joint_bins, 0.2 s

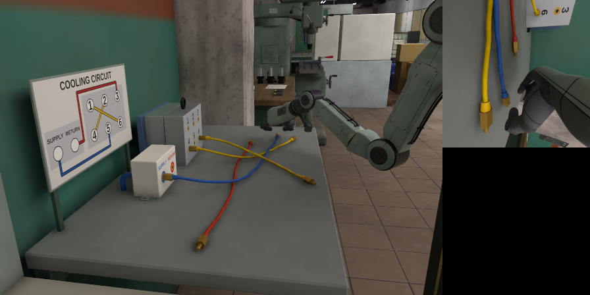R joints -21 14 105 2 -59 -66, 700 217 877, 72 -28 -63, 36 93 -1, 25, tips 22 25 129, 22 88 130, 8 52 89, -13 48 79. Torso joints 581. Base. Camera -711 792 1277, 93 -21 -30, -23 -97 -3

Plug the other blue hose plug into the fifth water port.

123 127 119 112 135 142 41 128 130 128 128 126 128 128 128 128 128 128 128 128 128 128 128
